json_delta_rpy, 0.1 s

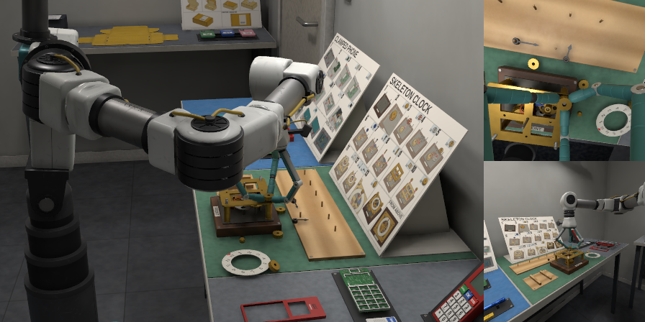R 473 -189 50, 0 0 -100, -40 -91 0, 17, tips 0 -15 167, 13 7 167, -13 8 167. Camera 179 -1413 683, 17 91 -38, 98 -19 -1

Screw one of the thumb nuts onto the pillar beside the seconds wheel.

{"arm": {"position": {"x": 0.3, "y": -0.5, "z": -0.2}, "rotation": {"roll": -0.3, "pitch": -0.5, "yaw": -12.4}, "grip": 0.01}}
